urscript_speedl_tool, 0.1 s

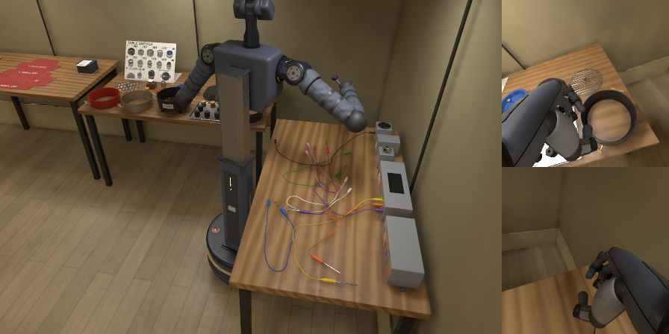R 500 1010 1869, -18 94 28, 83 0 56, 12, tips 18 28 106, 17 67 108, 6 43 74, -10 40 66, -21 39 60. L -103 1007 2228, 34 94 -4, -10 0 -100, 12, tips 17 -27 107, 17 -66 108, 6 -44 74, -10 -40 66, -21 -39 60. Base. Camera 2032, -1 60 80, 100 1 0

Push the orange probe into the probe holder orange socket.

speedl(in_tool([-0.006, 0.000, -0.002, 0.00, 0.00, 0.00]), a=5) # right
rq_move(222) # right
set_thumb([0.000, 0.000, 0.000]) # right
set_index([0.000, 0.000, 0.000]) # right
set_middle([0.000, 0.000, 0.000]) # right
set_ring([0.000, 0.000, 0.000]) # right
set_little([0.000, 0.000, 0.000]) # right
speedl(in_tool([0.000, 0.000, 0.000, 0.00, 0.00, 0.00]), a=5) # left
rq_move(222) # left
set_thumb([0.000, 0.000, 0.000]) # left
set_index([0.000, 0.000, 0.000]) # left
set_middle([0.000, 0.000, 0.000]) # left
set_ring([0.000, 0.000, 0.000]) # left
set_little([0.000, 0.000, 0.000]) # left
set_base([0.005, 0.000, -0.40])
